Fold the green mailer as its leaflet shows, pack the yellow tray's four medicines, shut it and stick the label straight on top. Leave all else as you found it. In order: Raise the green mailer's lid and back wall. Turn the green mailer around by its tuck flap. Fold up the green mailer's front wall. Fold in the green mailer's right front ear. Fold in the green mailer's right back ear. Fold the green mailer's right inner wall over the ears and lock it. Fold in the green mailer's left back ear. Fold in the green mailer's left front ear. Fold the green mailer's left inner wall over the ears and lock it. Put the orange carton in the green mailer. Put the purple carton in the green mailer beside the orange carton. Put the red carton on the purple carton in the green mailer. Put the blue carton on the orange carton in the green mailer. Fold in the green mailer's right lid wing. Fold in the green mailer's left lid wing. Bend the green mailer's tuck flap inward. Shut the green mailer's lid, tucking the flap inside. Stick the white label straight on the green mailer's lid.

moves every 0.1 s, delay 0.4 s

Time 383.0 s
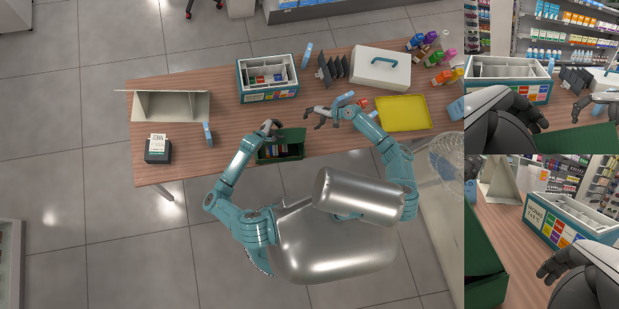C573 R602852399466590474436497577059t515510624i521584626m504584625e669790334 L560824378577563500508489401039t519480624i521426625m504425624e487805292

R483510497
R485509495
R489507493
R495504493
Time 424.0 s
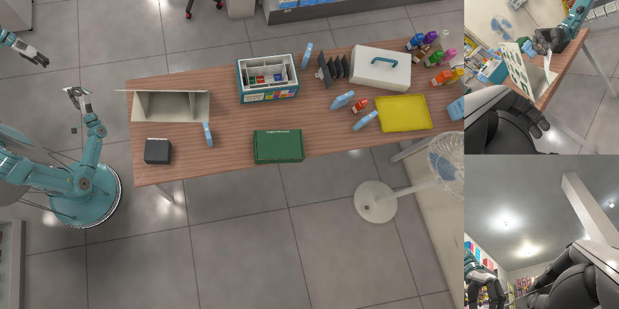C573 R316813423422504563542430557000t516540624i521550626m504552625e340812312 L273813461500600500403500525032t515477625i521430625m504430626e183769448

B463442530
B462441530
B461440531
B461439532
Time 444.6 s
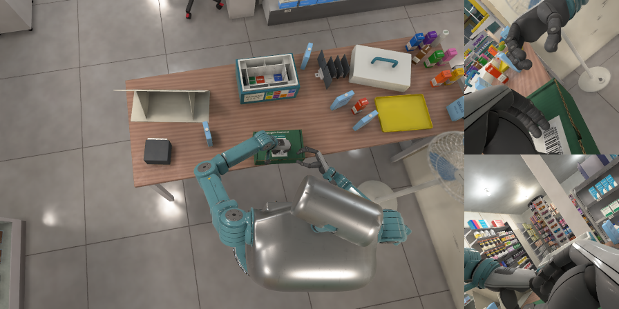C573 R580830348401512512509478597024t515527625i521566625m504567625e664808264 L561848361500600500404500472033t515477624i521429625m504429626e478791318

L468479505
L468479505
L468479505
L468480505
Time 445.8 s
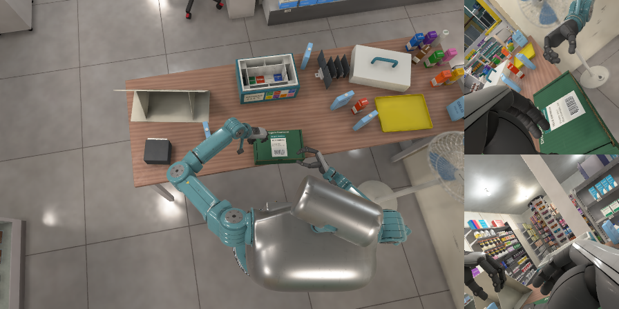C573 R580830348401512512509478597024t515527625i521566625m504567625e664808264 L531825366500600500404500472033t515477624i521429625m504430626e455776314

R505496501t500486500i500513500m500513500 L517511481500502500500
R506495501t500483500i500516500m500517500 L520513477500502500500
R507495501t500482500i500517500m500517500 L521515475500502500500
R508495501t500482500i500518500m500518500 L522516475500502500500
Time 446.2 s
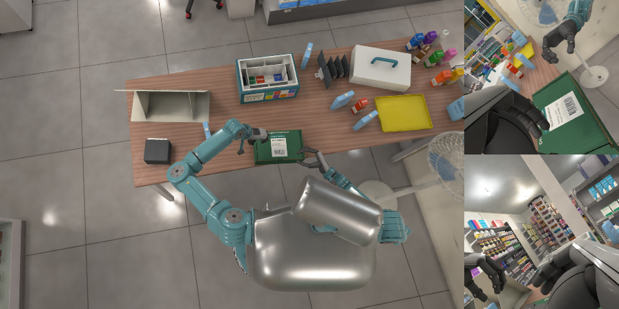C573 R581830348401512512509478597027t515526625i521568625m504568625e664808264 L532826365500600500404500472033t515477624i521429625m504430626e455776313

R507495501t500482499i500514500m500518500 L522515476500502500500
R507495501t500484498i500514499m500516500 L522515475500502500500
R507495501i500510498 L522516476500502500500
R507494501 L520517477500502500500
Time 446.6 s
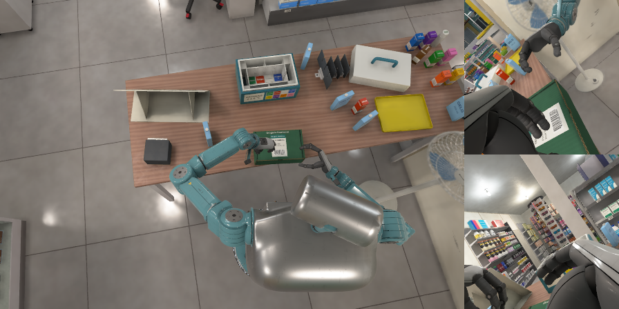C573 R583828348401512512509478597066t515506625i521588626m504588625e666806264 L541832355500600500403500475033t515477624i521429625m504430626e457780312

R507494502 L517521480
R507495502 L513526485500501500500
R507495501 L508529492
R507495501 L503531497500501500500
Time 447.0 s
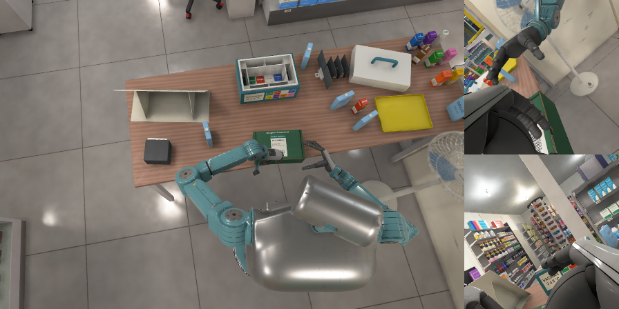C573 R586826349401512512509478597096t515488623i521604625m504606626e669804264 L550839345500600500402500478033t515477624i521429625m504430626e461786311

R507495501 L500531500
R507494501 L499531501
R507494501 L500527504
R507495501 L500521507e507503503
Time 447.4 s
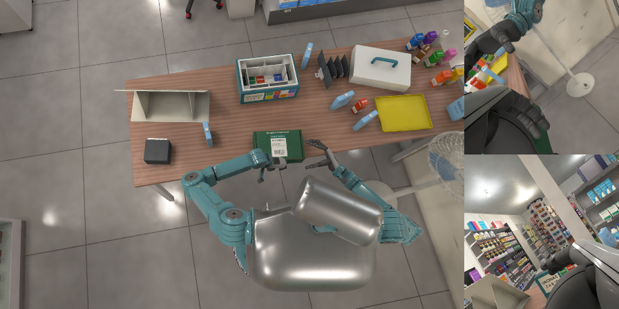C573 R589823349401512512509478597096t515488623i521602625m504606626e671802264 L555850339500600500402500479033t515477624i521429625m504430626e465792309

R507495502 L500512510
R507495502 L499505511
R507494501e503496498 L499501512
R507494501e503497498 L499500512
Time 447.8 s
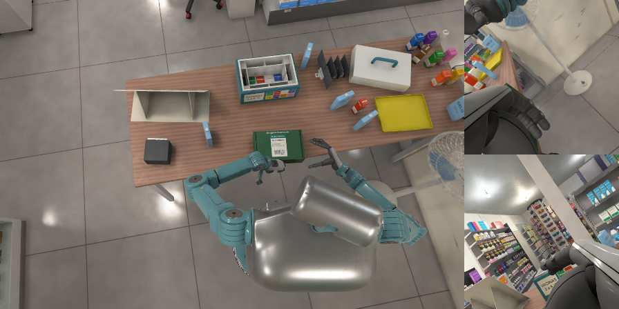C573 R592821350401512512509478597096t515488623i521602625m504606626e674800264 L555862340500600500402500480033t515477624i521429625m504430626e468796307

R507494501 L500499511
R507495501 L500499512
R507495502 L500500512
R507495501 L499500511
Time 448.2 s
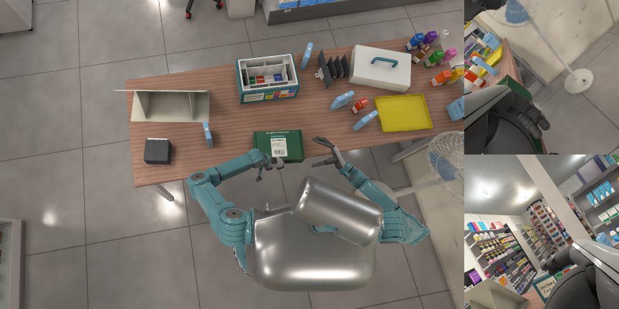C573 R595819350401512512509478597096t515488623i521602625m504606626e676798264 L554865345500600500402500480033t515477624i521429625m504430626e470796309

R506495501 L499500509
R504497501 L500500507
L500500504
Lm500500499
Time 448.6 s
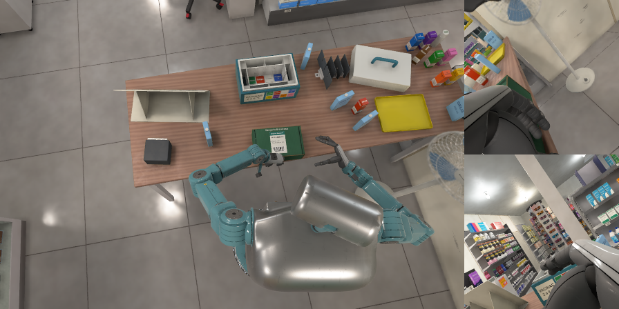C573 R598816351401512512509478597096t515488623i521602625m504606626e678796264 L554864350500600500402500480033t515477624i521429625m504430626e472795311

hold
L500500500
R500500500 L500500499t500503500i500497500m500496500
L500499493t500509500i500491500m500489500
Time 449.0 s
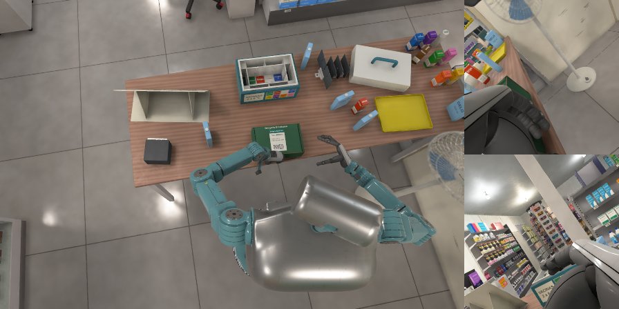C573 R600815351401512512509478597096t515488623i521602625m504606626e679795264 L554864352500600500402500480032t515477624i521429625m504430625e473795312

L501497487t500514500i500486500m500483500
L501490483t500517500i500483500m500483500
L500483484t500518500i500483500m500484500
L500474489t500518500i500483501m500484501
L500467494t500517498i500485499m500485500
L497462498
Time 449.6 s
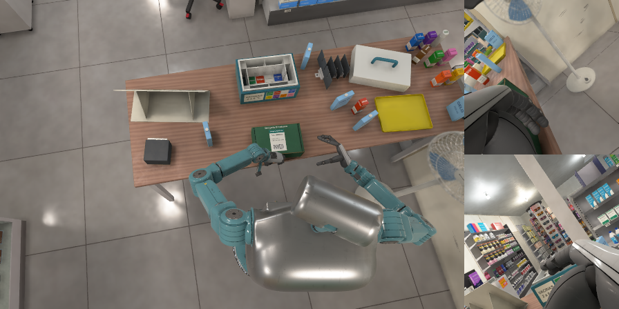C573 R600815351401512512509478597096t515488623i521602625m504606626e679795264 L554864350500600500402500480049t515485624i521421625m504420625e472795311

L490462499
L479467500m500498500
L468472502
L462476503
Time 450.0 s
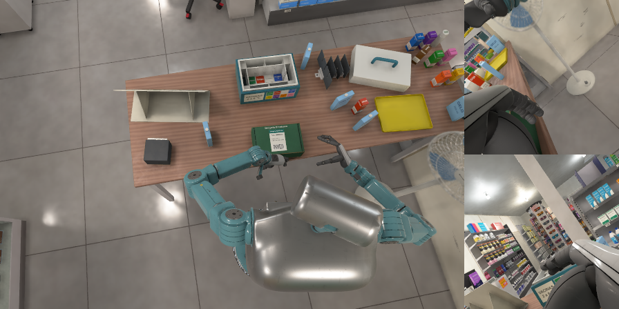C573 R600815351401512512509478597096t515488623i521602625m504606626e679795264 L554853345500600500402500480094t515507624i522398625m504399626e467792310

L460477503
L459478503
L459479503
L459479503
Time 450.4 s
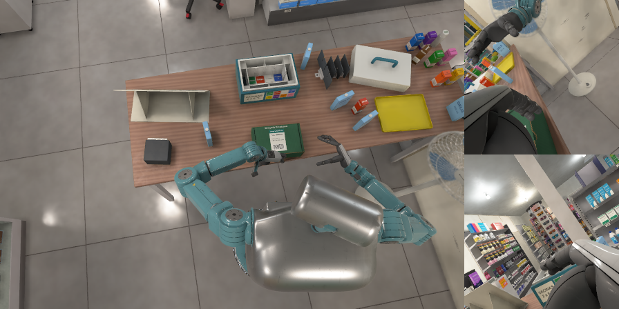C573 R600815351401512512509478597096t515488623i521602625m504606626e679795264 L546839345500600500402500480096t515512623i522395624m504394625e458785310

L460479503
L464481504
L470485503
L483491502
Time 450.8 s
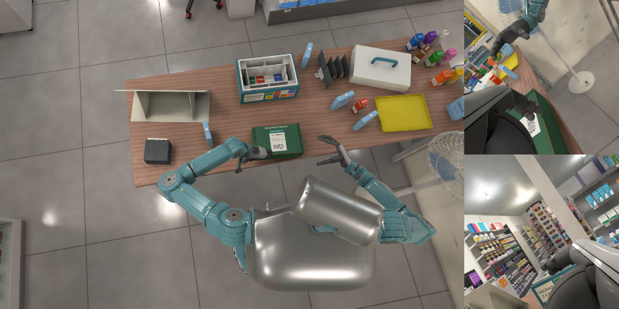C573 R600815351401512512509478597096t515488623i521602625m504606626e679795264 L529829346500600500402500480096t515512623i522395624m504393625e446775303

L494497501
hold
hold
hold
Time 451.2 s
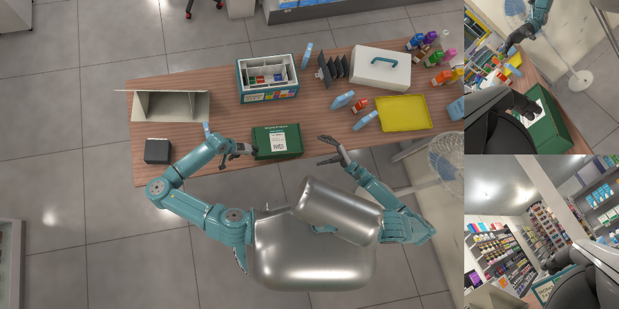C573 R600815351401512512509478597096t515488623i521602625m504606626e679795264 L513821348500600500402500480096t515512623i522395624m504393625e438767296

hold
hold
hold
hold
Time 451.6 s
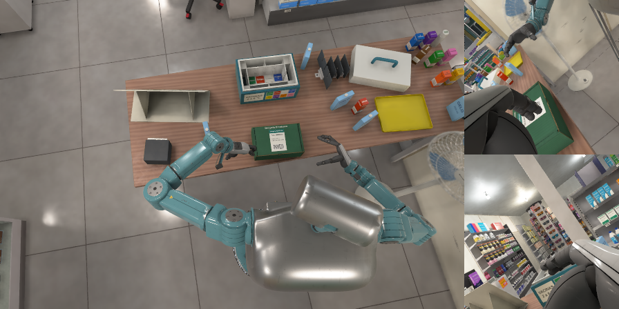C573 R600815351401512512509478597096t515488623i521602625m504606626e679795264 L512821348500600500402500480096t515513623i522395624m504393625e438766296

hold
hold
hold
hold
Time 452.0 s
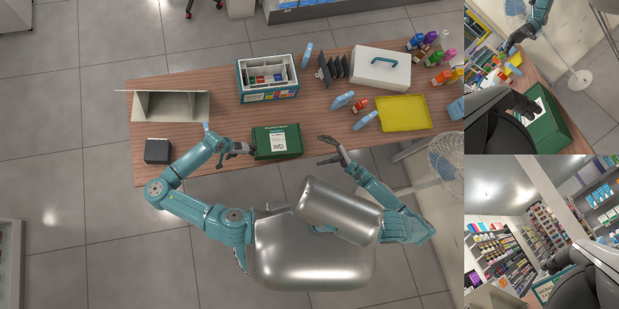C573 R600815351401512512509478597096t515488623i521602625m504606626e679795264 L512821348500600500402500480096t515513623i522395624m504393625e438766296

hold
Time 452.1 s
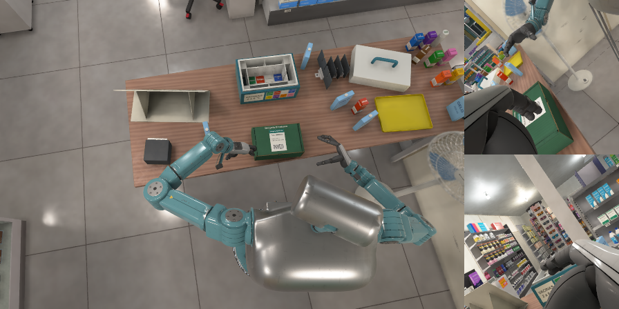C573 R600815351401512512509478597096t515488623i521602625m504606626e679795264 L512821348500600500402500480096t515513623i522395624m504393625e438766296

hold
hold
hold
hold
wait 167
done
